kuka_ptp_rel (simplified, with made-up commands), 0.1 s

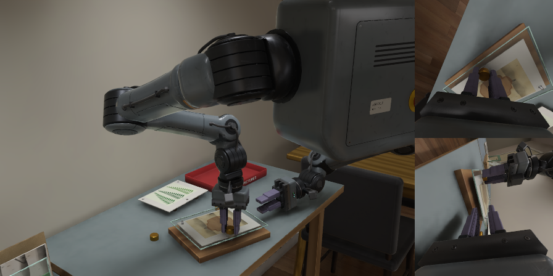R joints 25 32 -50 64 -61 41 85, 398 -71 57, -6 99 -14, -1 14 99, 23. L joints 69 24 -106 108 -71 -26 127, 329 84 57, 0 0 -100, 70 71 0, 25. Torso joints 642. Base. Camera -587 641 682, 84 -45 -32, -47 -88 -1

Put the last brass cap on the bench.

L: PTP_REL {A1 -0.99, A2 0.21, A3 1.37, A4 -0.14, A5 -1.22, A6 -0.53, A7 9.80}
L: GRIP(35.9)
